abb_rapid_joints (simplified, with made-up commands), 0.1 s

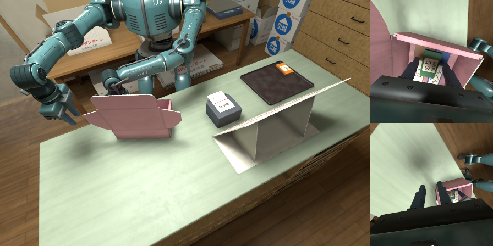R joints 95 8 -77 21 80 -105 -80, 630 -206 191, -11 0 -99, -99 -5 11, 30. L joints 79 -5 -82 55 75 -90 -27, 526 -69 64, 3 0 -100, -100 -6 -2, 59. Torso joints 350. Base. Camera 1029 248 695, -60 -8 -80, -5 100 -6
T_ROB_R: MoveAbsJ [94.6,8.1,-77.0,21.3,80.3,-105.1,-79.7], v10, fine, tool0;
T_ROB_R: g_MoveTo 29.9;
T_ROB_L: MoveAbsJ [79.3,-5.2,-82.1,55.3,75.1,-90.1,-27.0], v10, fine, tool0;
T_ROB_L: g_MoveTo 58.7;
Set_torso [350.4];
Set_base [0.0,0.0,0.0];

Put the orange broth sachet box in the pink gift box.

T_ROB_R: MoveAbsJ [94.6,7.8,-77.1,20.9,80.2,-105.0,-79.8], v20, fine, tool0;
T_ROB_L: MoveAbsJ [83.7,-2.1,-80.6,60.0,78.6,-94.3,-25.6], v300, fine, tool0;
Set_base [0.0,-0.1,0.0];
